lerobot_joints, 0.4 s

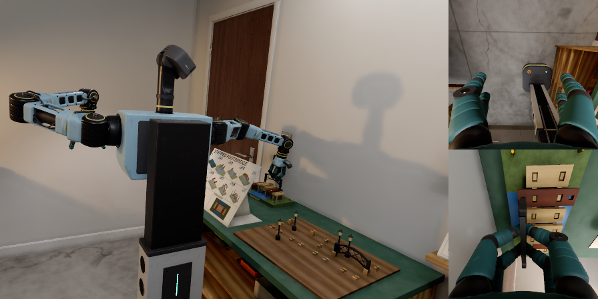R joints 92 49 106 54 90 79 -15, 248 -757 119, 20 0 -98, -3 100 0, 0, tips 17 -2 128, 19 3 128, -19 3 129, -19 -2 129. L joints 106 53 -92 107 -78 98 -35, 449 208 280, 0 0 -100, 0 -100 0, 112, tips 19 66 131, 19 -66 131, -19 -66 131, -19 66 131. Torso joints 776. Base. Camera -1032 399 567, 84 -52 -18, -51 -85 9
{"right_j1.pos": 91.6, "right_j2.pos": 48.7, "right_j3.pos": 106.0, "right_j4.pos": 53.9, "right_j5.pos": 90.4, "right_j6.pos": 79.4, "right_j7.pos": -15.1, "right_grip.pos": 0, "right_thumb_x.pos": 17.3, "right_thumb_y.pos": -2.3, "right_thumb_z.pos": 128.0, "right_index_x.pos": 18.6, "right_index_y.pos": 3.0, "right_index_z.pos": 127.8, "right_middle_x.pos": -18.6, "right_middle_y.pos": 2.7, "right_middle_z.pos": 129.0, "right_ring_x.pos": -18.6, "right_ring_y.pos": -1.9, "right_ring_z.pos": 128.9, "left_j1.pos": 106.1, "left_j2.pos": 53.1, "left_j3.pos": -92.0, "left_j4.pos": 107.1, "left_j5.pos": -77.6, "left_j6.pos": 97.5, "left_j7.pos": -35.3, "left_grip.pos": 100, "left_thumb_x.pos": 18.6, "left_thumb_y.pos": 66.1, "left_thumb_z.pos": 131.1, "left_index_x.pos": 18.6, "left_index_y.pos": -66.1, "left_index_z.pos": 131.0, "left_middle_x.pos": -18.6, "left_middle_y.pos": -66.1, "left_middle_z.pos": 131.0, "left_ring_x.pos": -18.6, "left_ring_y.pos": 66.1, "left_ring_z.pos": 131.0, "t1.pos": 775.6, "forward.pos": 0.0, "left.pos": 0.0, "turn_left.pos": 0.0}

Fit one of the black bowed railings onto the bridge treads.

{"right_j1.pos": 90.2, "right_j2.pos": 48.9, "right_j3.pos": 107.9, "right_j4.pos": 53.5, "right_j5.pos": 90.6, "right_j6.pos": 78.3, "right_j7.pos": -15.3, "right_grip.pos": 0, "right_thumb_x.pos": 18.3, "right_thumb_y.pos": 9.6, "right_thumb_z.pos": 121.0, "right_index_x.pos": 19.6, "right_index_y.pos": -15.0, "right_index_z.pos": 115.9, "right_middle_x.pos": -17.6, "right_middle_y.pos": -8.2, "right_middle_z.pos": 124.0, "right_ring_x.pos": -17.6, "right_ring_y.pos": 8.1, "right_ring_z.pos": 123.9, "left_j1.pos": 106.1, "left_j2.pos": 53.1, "left_j3.pos": -92.0, "left_j4.pos": 107.1, "left_j5.pos": -77.6, "left_j6.pos": 97.5, "left_j7.pos": -35.3, "left_grip.pos": 100, "left_thumb_x.pos": 18.6, "left_thumb_y.pos": 66.1, "left_thumb_z.pos": 131.0, "left_index_x.pos": 18.6, "left_index_y.pos": -66.1, "left_index_z.pos": 131.0, "left_middle_x.pos": -18.6, "left_middle_y.pos": -66.1, "left_middle_z.pos": 131.0, "left_ring_x.pos": -18.6, "left_ring_y.pos": 66.1, "left_ring_z.pos": 131.0, "t1.pos": 775.7, "forward.pos": 0.0, "left.pos": 0.0, "turn_left.pos": 0.0}
